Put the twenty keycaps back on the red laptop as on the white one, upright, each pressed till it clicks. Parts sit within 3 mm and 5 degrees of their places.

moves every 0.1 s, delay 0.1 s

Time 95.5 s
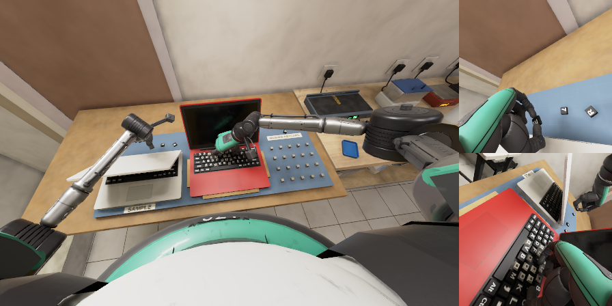C557 R498644340510599513401511492027t516517607i516575607m506543574r490540566l479539559e585560302 L419633347489599493555500416005t518468607i518440608m507456565r490459558l478459552e401585251 E493558

R533480498503517500500i500499499 L533485489500533499500
R545483499503524501500i501497497 L534486489500533499500
R553487503503528502500i501497497 L535488490499533500500e485485498
R555491505504530501500 L535489491499533500500
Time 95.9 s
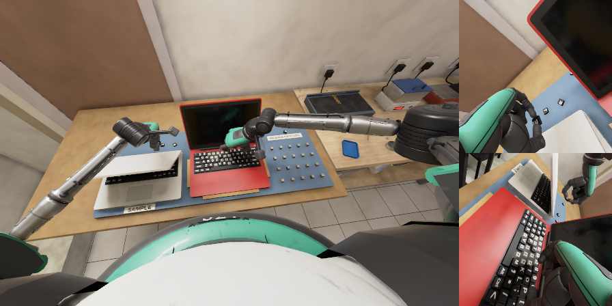C557 R510637339512598514401510514028t516517607i516578609m506543574r490540566l479539559e597556296 L432627343487599499511500401005t518468607i518440608m507456565r490459558l478459552e394581246 E493558

R554495508504531501500i500499499 L535491492499533499500
R553497510504531500500 L536493494499533499500
R552499513504531500500 L537496496500533499500
R550501516505531499500e514494482 L538500498500533499500
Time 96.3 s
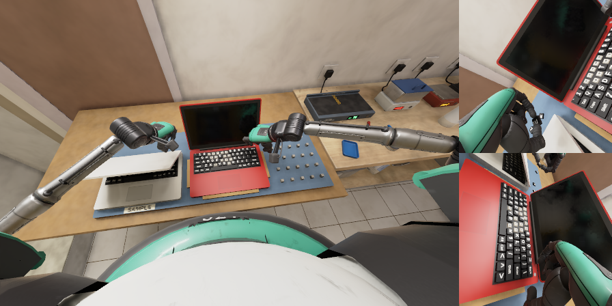C557 R532634342517598513416507554027t516517607i516576607m506543574r490540566l479539559e611552283 L446624339488599504465500406005t518468607i518440608m507456565r490459558l478459552e390576248 E493558

R547504522504532498500 L538506499499533499500
R542507530504532498500 L538511499499533499500
R536511537504532498500 L536517499500532499500
R532513541504532497500 L534522498500532499500
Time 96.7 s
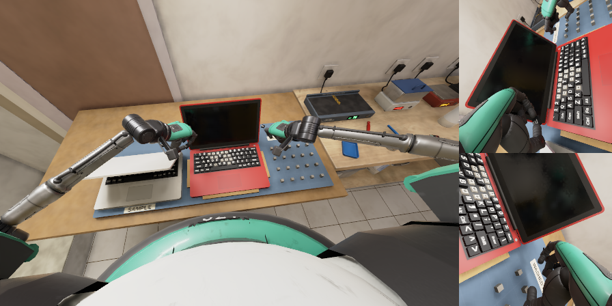C557 R551635351523597510447504585027t516517607i516576607m506543574r490540566l479539559e614552278 L462625338491599509427500432005t518468607i518440608m507456565r490459558l478459552e392576255 E493558

R529515541503531497500 L532526498500531500500
R526516539503529497500 L530528500500529500500
R522517534502525497500 L526526502500525500500
R517516528502520497500 L520521503500521500500
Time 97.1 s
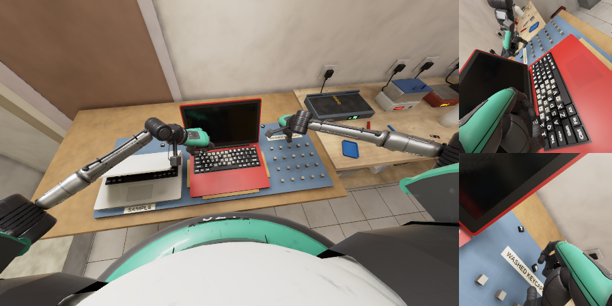C557 R564641366530595502487502599027t516517607i516576607m506543574r490540566l479539559e607559284 L475635337496599512405500469005t518468607i518440608m507456565r490459558l478459552e400579263 E493558

R511512519501513498500 L512514502500514500500
R504506509501506499500 L505507501
hold
hold
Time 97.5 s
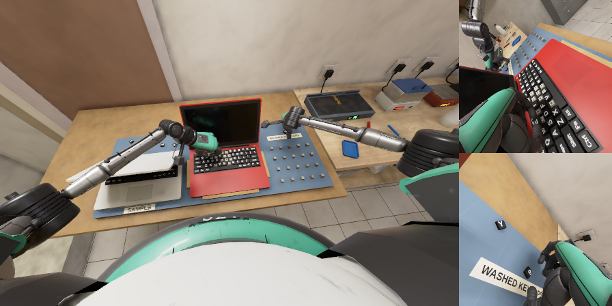C557 R570646374532595497508500600027t516517607i516576607m506543574r490540566l479539559e600564289 L481642338498599512401500489005t518468607i518440608m507456565r490459558l478459552e406580267 E493558

R499500499500500500500
R499500499
hold
R499503501t501506499i501495500 L502502500500501500500
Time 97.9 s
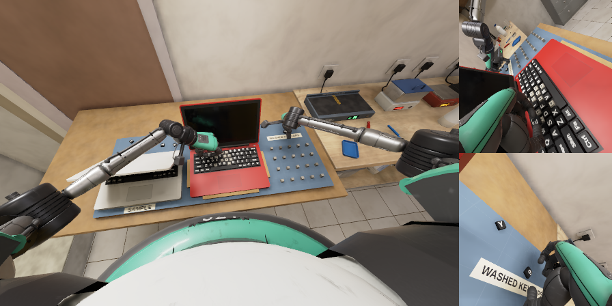C557 R570646374532595498508500600027t516517607i516576607m506543574r490540566l479539559e599564289 L481642338498599512401500489005t518468607i518440608m507456565r490459558l478459552e406580268 E493558

R500508503500498500500t501511500i501489501 L504506500
R500511504t500502500i500498500m500500499 L505508501500501500500t499497498i501505498r500499499
R500510503t500498500i500499500m500501500e496501503 L503508501
R500506501t501501500i501497500m500500501 L501505500
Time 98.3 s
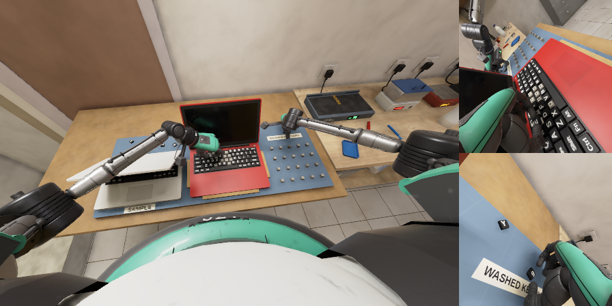C557 R569648375532595498506500600017t517524606i517569608m506543574r490540566l479539559e598565290 L482643338499599512401500490005t518468607i518440608m507456565r490459558l478459552e408581268 E493558

R500502500t500501500i500498500m500500501
Rt500501499i501495499m500500498r500500499l500500499
Rt500503500i500497500m500500499r500500501l500500501 L500500500
Rt500504500
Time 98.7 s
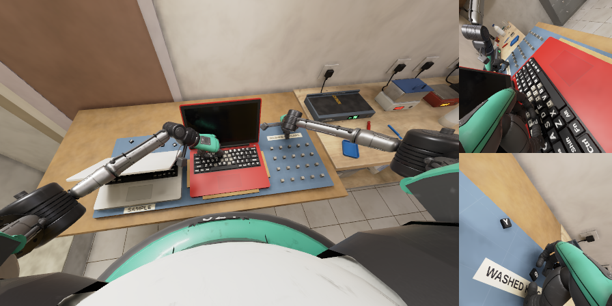C557 R569650375532595498506500600017t517524606i517568608m506544574r490540565l479539559e598565290 L483645338499599512400500490005t517468606i518440608m507456565r490458557l478459552e408581268 E493558

Rt501504500m500500501l500500501
Rt500500499i500498499r499500500 Lt500498499i501504498
Rt501500500i500498500 Lt500499499i500501499
Rt500503500i500495500 L500499500t500501500i500499500
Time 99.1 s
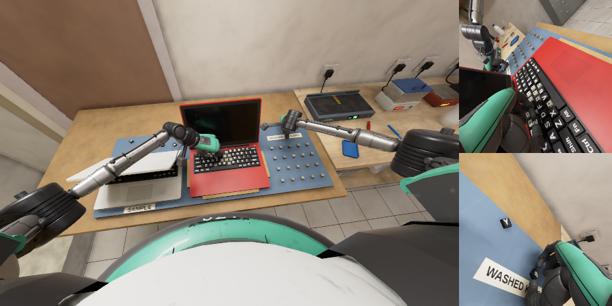C557 R569650375532595498506500600012t517527606i517565608m506544574r490540566l478539560e597565290 L483645338499599512400500490005t517468606i518440609m507456565r490458557l478459552e408581268 E493558

Lt500502500i500498500
Rt500504500i501495500 Lt500503500i500498500
Rt500504500i501495500 Lt500505500i499494500m500500502r500500502l500500502
Ri501495500 L500499500t499510500i498490499m500501505l501502503
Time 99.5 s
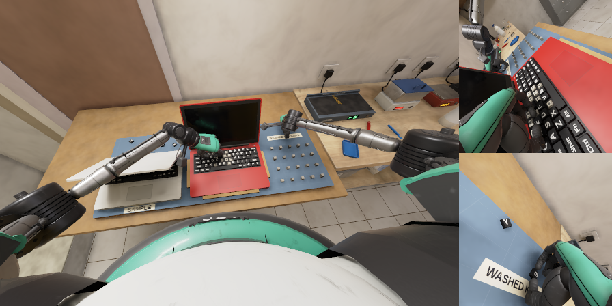C557 R569650375532595498506500600007t517530606i518561608m506544574r490540566l478539560e597565290 L483645338499599512400500490007t517469606i518438608m507456565r490458557l478459552e408581268 E493558

Ri500497500 L499498500t498513501i498486499m500500506r500502506l501502505
Rt500501498i500498498r500500499l501500499 L497496500500500501500t499509500m500500506
Rt501503498i501496497m500500497r501500497l501500497 L493495500499500503500m500500505r500500504l500500504
Ri501496497 L489495499499500505500r500500502l500500502
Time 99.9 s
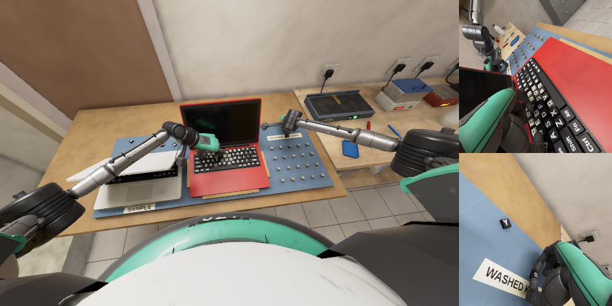C557 R569650375532595498506500600005t517531607i518558609m506544574r490540566l478539560e598565290 L483644338499599512400500490024t516480607i516427608m507456570r490459561l479461556e408581268 E493558

Ri501495498m500500497r500500497 L486497499499500506500r500500502l500500502
Rm500500497r500500497l500500498 L486498499499500506500
Rm500500497r500500497l500500498 L489499499500500505500r500500502
Rt500501499m500500497r500501498 L491500499500500504500
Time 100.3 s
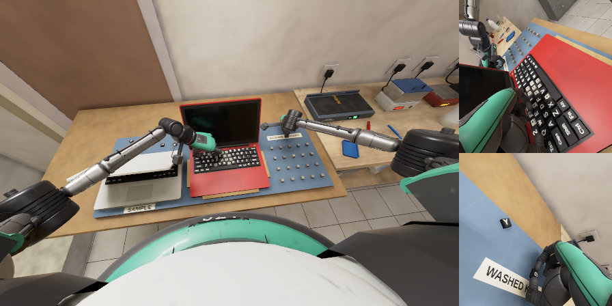C557 R569650375532595498506500600004t518532607i519559608m506544570r490540562l479539557e598565290 L477643338491599511401492490027t516482606i516423607m507457574r490459565l478461559e406579269 E493558

R500496500l500501499
R499492499500499500500 L498503500
R496489495500496500500 L500508500500500501500
R493488488500492500500 L500512500
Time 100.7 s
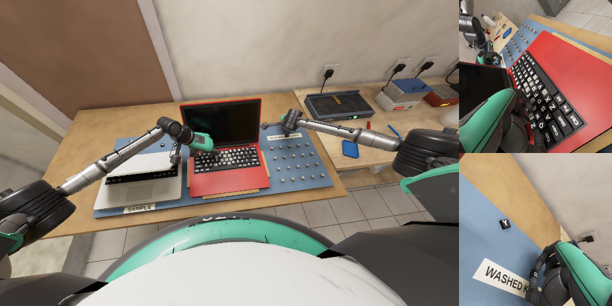C557 R569649375532595498506500600005t518531607i519559608m506544568r490540561l479540555e598564290 L475643338487599511401488490027t516482606i516423607m507457574r490459566l479461559e405578269 E493558

R489487481500487500500 L500515499i500500501
R486486477500484500500 L498519499
R484487476499482500500 L497518498i499497504
R483488477499482499500 L496514497i498495506
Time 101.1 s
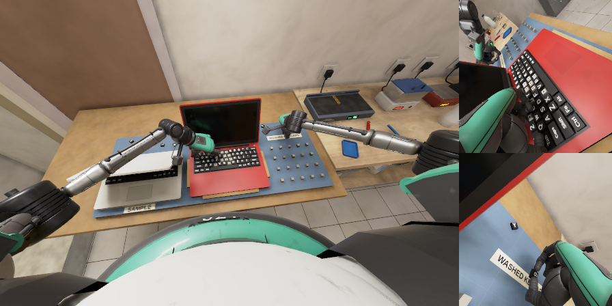C557 R565643369532595504489499599005t518531607i519559608m506544567r490541560l478540555e604561286 L476645339489599512401490490025t516482606i517427603m507457574r490459566l479461559e406579269 E493558

R482490477499482500500 L495501497i498494507
R482491476500482500500t499503498 L494487497498499503500i498493508
R482491476500481500500i500496498 L492475496498494502500i498494506
R481491476500481500500r500501499 L487466496498486500500i499497502
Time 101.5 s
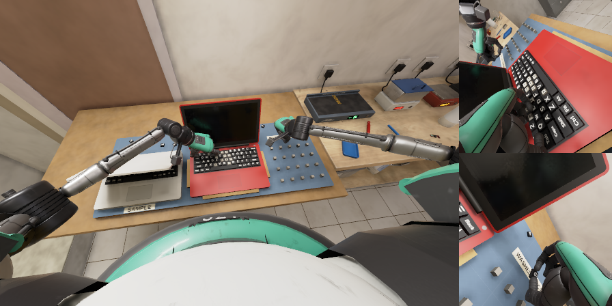C557 R558639359531594512465500594005t518531607i519559608m506544567r490541560l478540555e611556280 L475643338488599511401489490027t516482606i516423609m507457574r490459566l479461559e405579268 E493558

R480491477499481500500i501495498m500500499l500500499 L478462496497477499500i500502498
R478493478499481500500 L469462498496471497500i501503497
R475494482500481500500t500502498i501496498 L461468501496467496500
R473497485500482500500m500500501e499496504 L455479502496465496500
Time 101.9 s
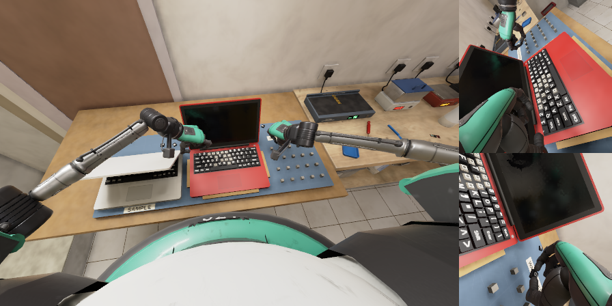C557 R550635350527594519441500581004t518532607i519559609m506544567r490541560l478540554e614553277 L466629337488599504408490463028t516482606i516422609m507457574r490459566l479461559e396574264 E493558

R470498489499482500500r500500501l501500501 L452491505497465496500
R469499492499482501500 L452500507498465495500
R468500493500482501500 L452507511498465495500
R468501494500482500500 L452510513499465495500e490493484
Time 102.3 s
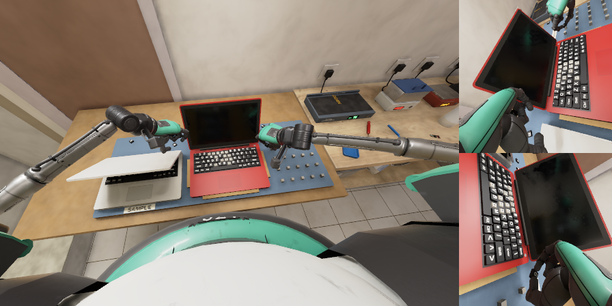C557 R538634345521595525422500563004t518532607i518559609m506544568r490541560l479540555e613552279 L448624338495600494435493424027t516482606i516423608m507457574r490459566l479461559e387570253 E493558

R468500495500482500500 L452513516500465495500
R467501496500483500500 L453514517501465495500
R467502497500483500500 L454516517501465495500
R467502497500483500500 L454516517502466495500
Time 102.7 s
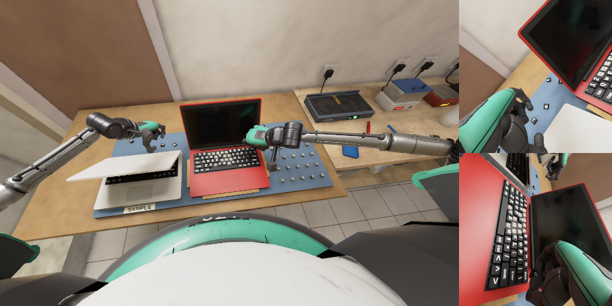C557 R526635344515594529410500545004t518532607i518559609m506544568r490542561l479540555e609554285 L431628344504600493472494404027t516482606i516423608m507457574r490459566l479461559e384568248 E493558

R467502497500483500500 L455517517503466495500
R467503498500483500500 L455517517503465496500
R467504500500483500500e475494525 L455517518503465496500
R467506501500483501500 L455518518504466497500
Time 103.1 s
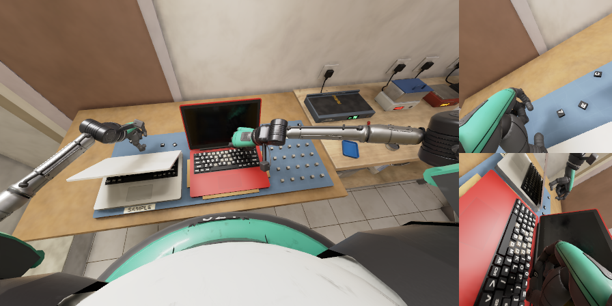C557 R511636342507594532402501519004t518532607i518559609m506544568r490542561l479540555e601554293 L411636352515599501526497403027t516482606i516423608m507457574r490459566l479461559e387572246 E493558

R469508502499484501500 L458519517504467498500
R471509503499486500500 L462519515504470498500
R477508504500489500500 L469517513504475499500
R483507504501492500500 L476514509503481500500
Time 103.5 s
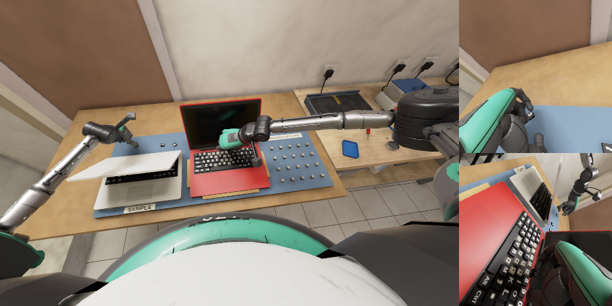C557 R498639343499595532400500497004t518532607i518559609m506544568r490542561l479540555e590551303 L394643359517598512565498424027t516482606i516423608m507457574r490459566l479461559e393579250 E493558

R491504502 L488508505502489500500
R497500500500498500500
R500499499 L501500500
hold
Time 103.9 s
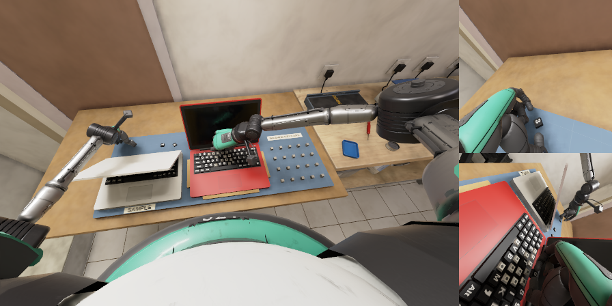C557 R493641344497595532401500489004t518532607i518559609m506544568r490542561l479540555e584550306 L387647361515597518578500437027t516482606i516423608m507457574r490459566l479461559e397581253 E493558

hold
hold
hold
R500501499
hold
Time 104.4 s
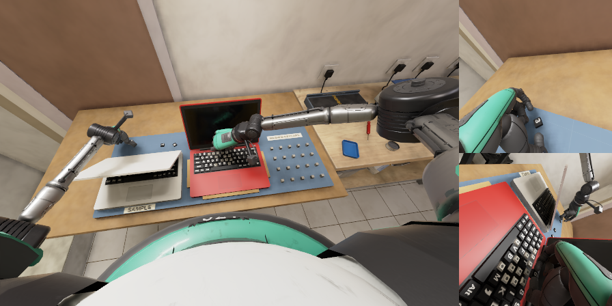C557 R493641344497595532401500489004t518532607i518559609m506544568r490542561l479540555e584550306 L387648361514597518578500437027t516482606i516423608m507457574r490459566l479461559e397581253 E493558

hold
hold
R498504499500497500500 L498505501500499500500t501495500i501506500
R496508499500494500500 L496510502t501489500i501511500
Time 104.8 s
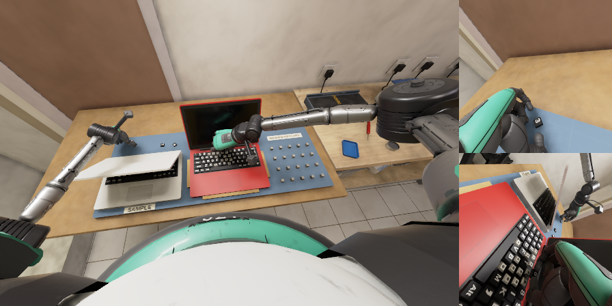C557 R493641344496595532401500489004t518532607i518559609m506544568r490542561l479540555e584550306 L387648362514597518578500437027t516482606i516423608m507457574r490459566l479461559e397581253 E493558

R496509499500495500500e491500504 L496511502499499500500t501489500i501512500
R498507500 L497508501t501492500i501505500
Lt500501500i500501499
L501501500t500504499i501503498m500500499r500500498l500500499
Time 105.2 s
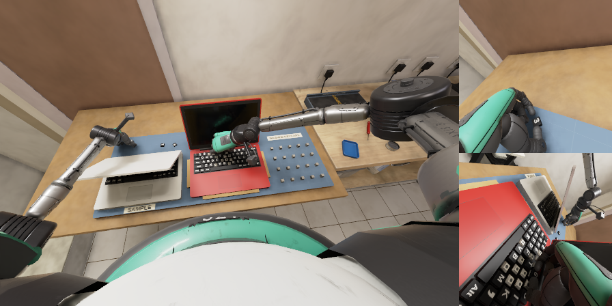C557 R492645344495595532401500483004t518532607i518559609m506544568r490542561l479540555e581551307 L386652362514597517578499438010t517471606i518434608m507457574r490459566l479461559e399582255 E493558

Lt500503500i500502500m499500500r500501500l501500500
Lt500498500
Lm500500501r500500501l500500501
Lt500499500i500501500
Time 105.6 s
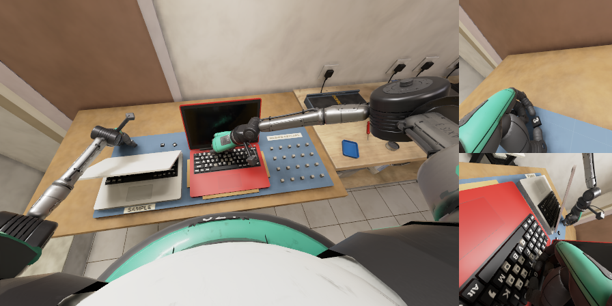C557 R492645344495595532401500483004t518532607i518559609m506544568r490542561l479540555e581551308 L386652362514597517578499438012t517474606i518436608m506457574r490460566l479461559e399582256 E493558

Rt499501500i500497499 Lt500498499i500504499m500500499r500499498l500500499
R500499500t501500500i500499500 Lt500496500i500505500m500499500r500500499l501500500
Rt500499500i500501500 Lr500501500
Rt500498500i500502500 Lt500496500i500504500m500500501r500500501l500500501
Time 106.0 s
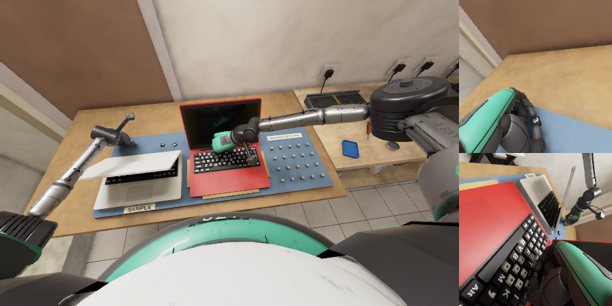C557 R492645344495595532401500483004t518532607i518559609m506544568r490542561l479540555e581551308 L386652362514597517578499438007t517470606i518439608m506456573r490460565l479461559e399582256 E493558

Rt500497500i500503500 Lt500497500i500505500
Rt499495500i499507499m500500502r500500501l500500501 Lt500501500i500501500
R500498500t499491499i499511499m500500504r500500502l500499502 Lt501499498i501503498m500500499r500500499l500500499
R502497500500500499500t497487500i498514499m500500505l500499503 Lt501497498i501503497m500500497r500500497l501500497
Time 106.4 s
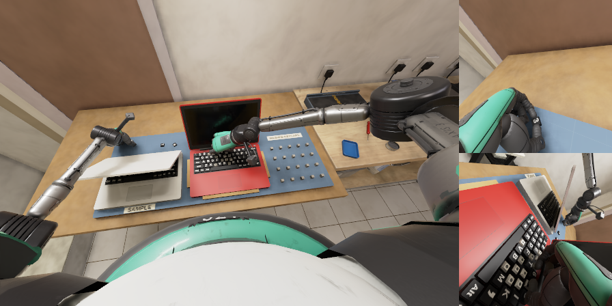C557 R492644344495595532401500483011t517527607i518564608m506544569r490542561l479540555e581551308 L386652362514597517578500438005t517469607i518441609m506457574r490460566l479461560e399582256 E493558

R505496501500500498500t498491500m500500504r500500502 Lt501495498i501504498
R509496501501500496500t500496500r499500502l500500502 Lm500500497r500500497
R512495502501500495500l500500502 Lt500497498m500500497r500500497l500500498
R513496503501500494500m500500501r500500502 Lm500500497l500500498
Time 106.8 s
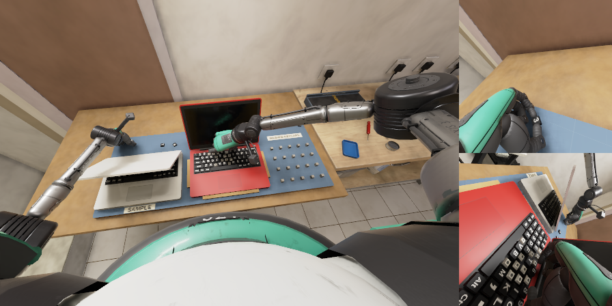C557 R494643344498594533401504483027t516517607i516576608m506544573r490541564l479539558e582549308 L386652362514597517578499438004t518468607i519440608m506457571r490460563l479461557e399582256 E493558

R512499503501500494500
R510500502501500495500r500499501 Lm500500497r500500497l501499498
R507501501r500499501 L500498500
R503502501500500498500 L500494499
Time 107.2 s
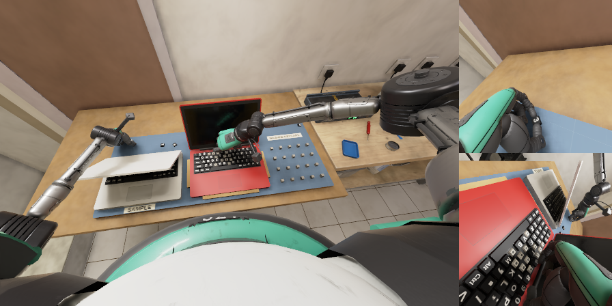C557 R499642345505594534402511483027t517518607i516576608m506544574r490541565l478539560e584547308 L386652362514597517578500438004t518468606i519440608m506456567r490460560l479460554e399582256 E493558

R501505500 L505489498500499500500m500499498r500499499l500499498
R500509500 L514486497501497500500
R500513499 L525484494500495500500
R501517499 L535483491500492500500r499499499e503505493
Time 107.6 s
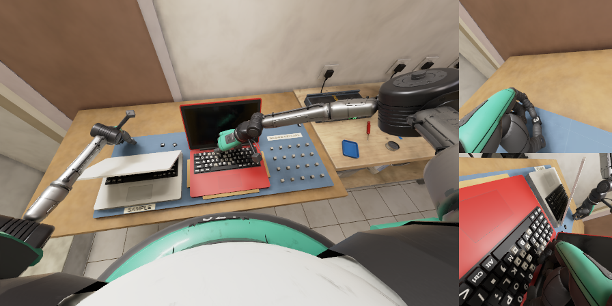C557 R499644346506594534402512483026t517518607i516575606m506544574r490540566l478539560e583547308 L390647361514597518580500440005t518468606i518440609m506456565r490459558l479459552e399582254 E493558

R503519499 L541483490500491500500
Ri499504504 L543485489500491500500
R505508498i499506506 L544487490499491500500
R505493498i498507507e502491502 L544489490499490500500
